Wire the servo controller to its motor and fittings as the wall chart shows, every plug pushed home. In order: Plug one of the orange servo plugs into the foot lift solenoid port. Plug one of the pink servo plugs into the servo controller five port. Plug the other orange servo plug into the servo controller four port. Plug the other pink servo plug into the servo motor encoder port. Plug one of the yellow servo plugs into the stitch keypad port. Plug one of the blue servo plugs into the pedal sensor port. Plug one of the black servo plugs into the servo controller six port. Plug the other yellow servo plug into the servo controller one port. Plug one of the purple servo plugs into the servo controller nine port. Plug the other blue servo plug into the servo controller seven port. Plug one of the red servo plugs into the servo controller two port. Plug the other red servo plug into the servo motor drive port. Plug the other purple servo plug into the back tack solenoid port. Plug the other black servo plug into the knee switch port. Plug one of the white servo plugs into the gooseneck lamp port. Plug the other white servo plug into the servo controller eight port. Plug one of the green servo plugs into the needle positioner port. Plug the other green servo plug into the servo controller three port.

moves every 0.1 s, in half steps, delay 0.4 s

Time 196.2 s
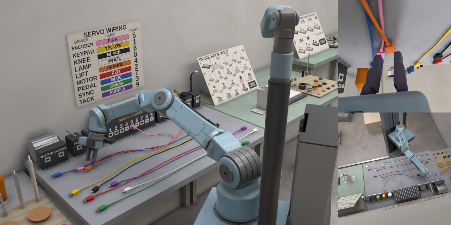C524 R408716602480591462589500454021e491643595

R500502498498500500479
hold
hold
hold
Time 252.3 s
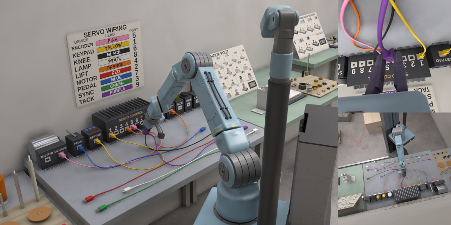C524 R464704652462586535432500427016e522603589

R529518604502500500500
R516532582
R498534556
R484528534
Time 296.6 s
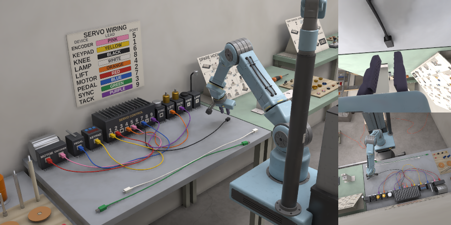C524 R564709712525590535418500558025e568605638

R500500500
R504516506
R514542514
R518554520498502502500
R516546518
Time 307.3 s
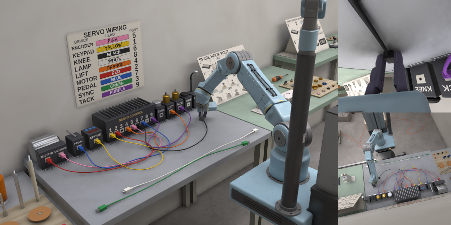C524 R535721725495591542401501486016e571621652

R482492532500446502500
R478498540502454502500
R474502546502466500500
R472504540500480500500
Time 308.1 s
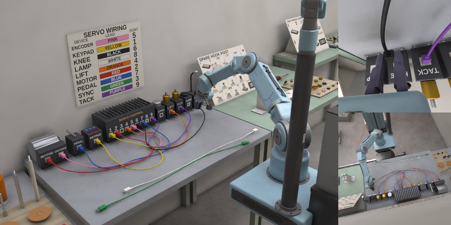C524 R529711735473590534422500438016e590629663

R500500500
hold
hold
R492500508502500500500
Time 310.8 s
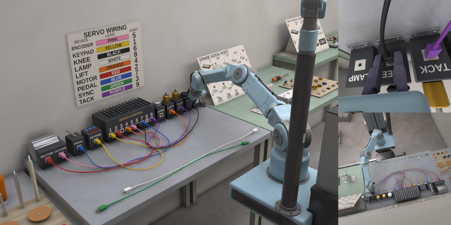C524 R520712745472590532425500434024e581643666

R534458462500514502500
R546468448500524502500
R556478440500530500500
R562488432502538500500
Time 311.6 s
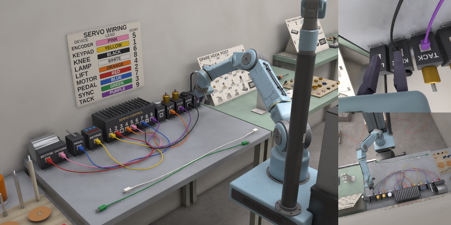C524 R529703735475590536417500444025e590620659

R572502426500558498500
R574500426502560498500e440466428
R574500426504558498500e448476436
R576502426502558498500e454482442
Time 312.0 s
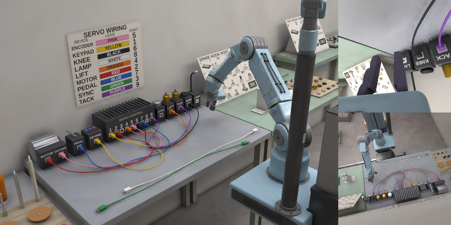C524 R546702717491589545402499482025e583602643

R578502422502558498500e460486446
R580502422502556498500
R582506422502554498500
R578516432500546496500
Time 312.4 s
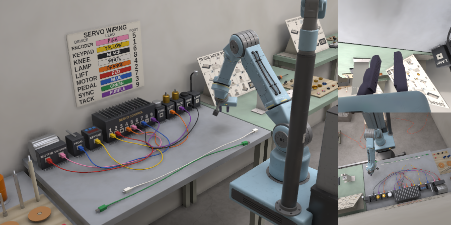C524 R563702701512588546403499525025e570594628

R572526448500538496500
R554534474500526498500
R532536498500514498500
R516524504
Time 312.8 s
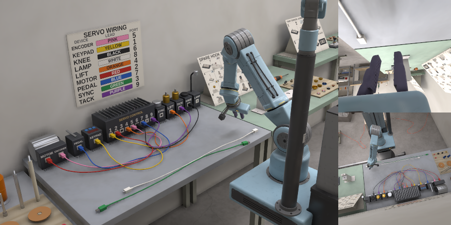C524 R580702683530587539422499563025e563591617

R504510502500502500500
hold
hold
R512524514
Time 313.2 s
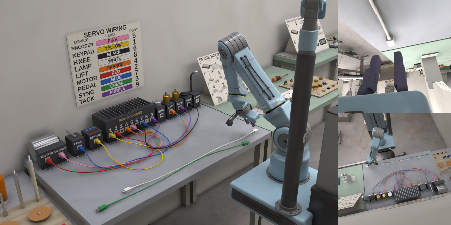C524 R592709676539587532437500578025e558595619

R524546524
R522546524
R516532514
R510518508
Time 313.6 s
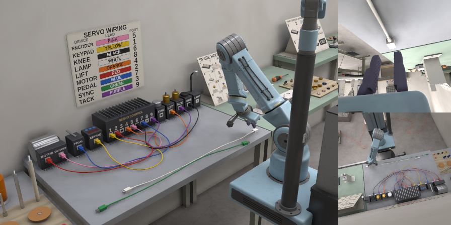C524 R593710677539587531438500578025e557597620

R502508504
hold
R500500500500500500475
hold
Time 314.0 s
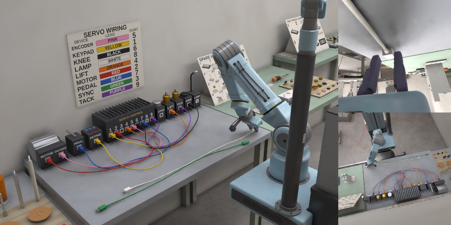C524 R597719681539587531438500578025e554605628

hold
hold
hold
hold
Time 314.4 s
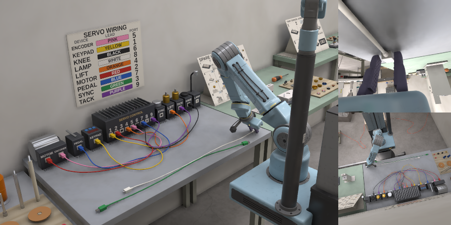C524 R598720681539587531438500578024e554606629

hold
hold
R498468500500496500500
R492438506500486500500
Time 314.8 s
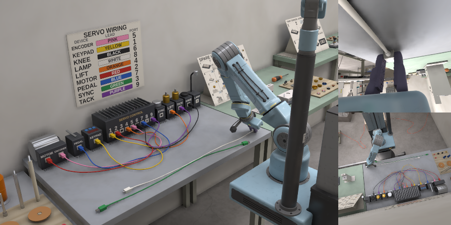C524 R598720681539587531438500578016e554606629

R474428526500468500500
R454438550500450498500
R444460562500442498500
R442480564500440500500
R444494564500440500500
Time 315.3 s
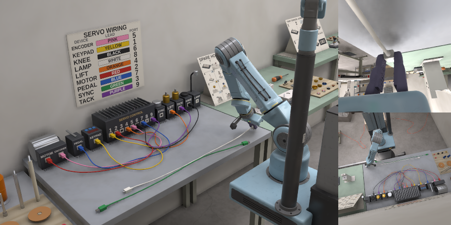C524 R597713682537587533434500575016e558600626

R446498560500442502500
R450500556500444502500
R454502552500446500500
R458502546500450500500
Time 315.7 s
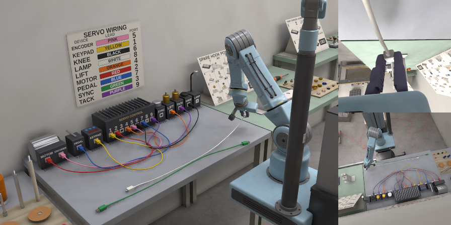C524 R588704692525587544412501548016e567593624

R464500542500456502500
R468500540500460502500
R466502542500462500500
R464502544500462500500e584538552
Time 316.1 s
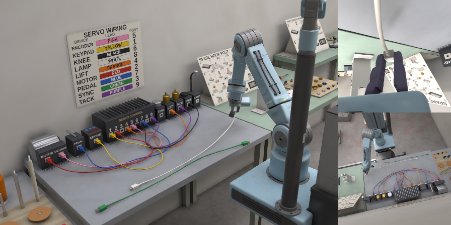C524 R575704707501587550400501502016e578594633

R464500542500462502500e574544548
R458500546500460502500
R452502560500458500500
R448502568500460500500
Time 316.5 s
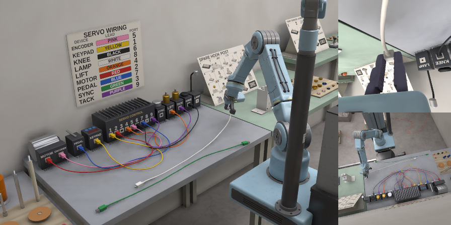C524 R567704716486587548405501470016e598598644

R440502574500474500500
R434504580502488500500
R432518576
R442534564500500500500
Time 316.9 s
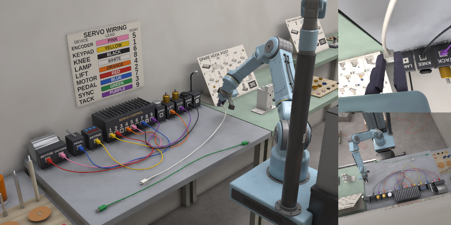C524 R558704727472587541418500443016e614611656

R456536548
R468532532
R482518518
hold
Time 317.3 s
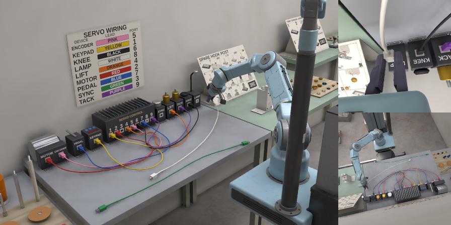C524 R546705742466587537426500433016e609631666

hold
R500500498
hold
R496500506
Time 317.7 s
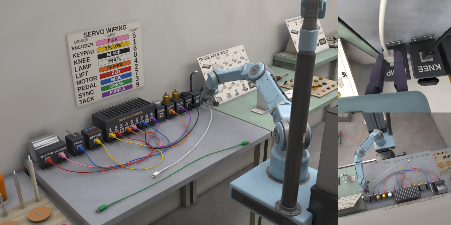C524 R538711752466587537426500433016e600643670

R488500512
R486500512
R488500512
R488500512
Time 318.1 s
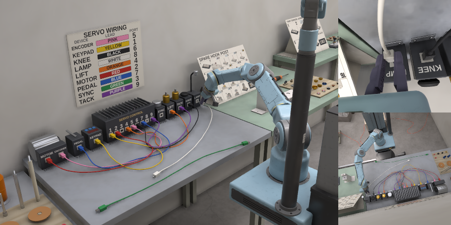C524 R537712752467587537426500433016e600643670

R488500512
R488500514500500502500
R484502518502500504500
R482502520506500504500
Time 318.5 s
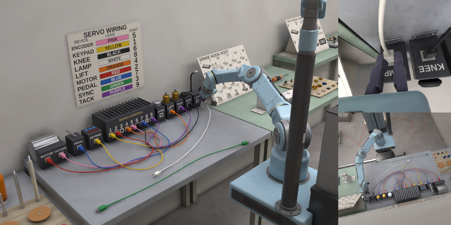C524 R535712755467587537426500433016e596647670

R484502518
R484500518
R484500518506498504500
hold
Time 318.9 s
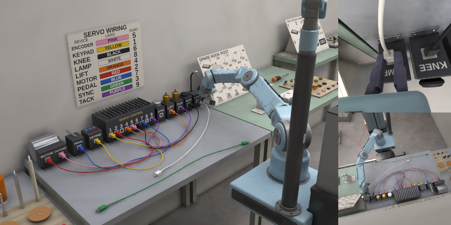C524 R534712756466587536426499433016e592651670

hold
R492500508504498502500
R500500500500500500500
R502500498
R502500498500500500510
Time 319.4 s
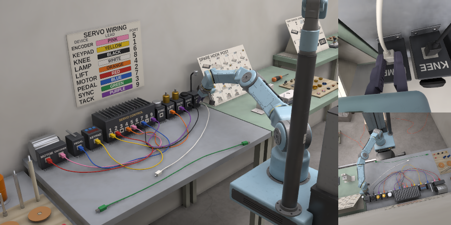C524 R533712757466587536425499434016e591652670

R500500498500500500505
hold
R502500500
R502496498
